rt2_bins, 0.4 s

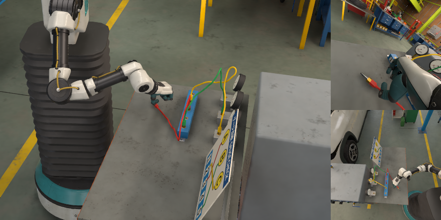R 418 -266 42, 7 19 -98, 77 61 18, 15, tips 18 25 106, 17 68 108, 6 44 74, -10 41 67, -21 39 59. Base. Camera 412 -1885 1214, 1 80 -60, 100 1 3

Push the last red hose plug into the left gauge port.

0 114 133 119 144 170 99 214 128 128 128 128 128 128 128 128 128 128 128 128 128 128 128 128 128 128
